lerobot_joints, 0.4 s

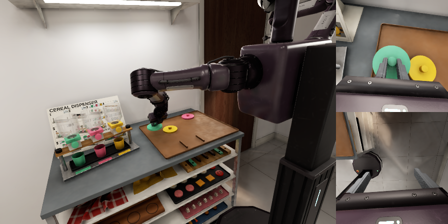R joints 7 144 -8 102 -78 52 97, 361 -469 1210, 0 0 -100, 7 -100 0, 110. L joints 92 66 -118 102 -29 -27 -63, 595 331 890, 64 3 -77, 4 -100 0, 21. Torso joints 745. Base. Camera -354 678 1355, 84 -40 -36, -45 -89 -8
{"right_j1.pos": 7.2, "right_j2.pos": 143.6, "right_j3.pos": -7.6, "right_j4.pos": 102.3, "right_j5.pos": -77.8, "right_j6.pos": 52.2, "right_j7.pos": 97.1, "right_grip.pos": 100, "left_j1.pos": 91.6, "left_j2.pos": 65.7, "left_j3.pos": -117.9, "left_j4.pos": 101.7, "left_j5.pos": -28.9, "left_j6.pos": -26.7, "left_j7.pos": -62.6, "left_grip.pos": 19, "t1.pos": 744.7, "forward.pos": 0.0, "left.pos": 0.0, "turn_left.pos": 0.0}

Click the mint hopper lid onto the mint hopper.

{"right_j1.pos": 7.1, "right_j2.pos": 143.5, "right_j3.pos": -7.5, "right_j4.pos": 102.4, "right_j5.pos": -77.8, "right_j6.pos": 52.1, "right_j7.pos": 97.2, "right_grip.pos": 100, "left_j1.pos": 103.3, "left_j2.pos": 68.6, "left_j3.pos": -112.4, "left_j4.pos": 107.5, "left_j5.pos": -50.0, "left_j6.pos": -27.2, "left_j7.pos": -48.4, "left_grip.pos": 0, "t1.pos": 745.2, "forward.pos": -0.1, "left.pos": -0.2, "turn_left.pos": 0.0}
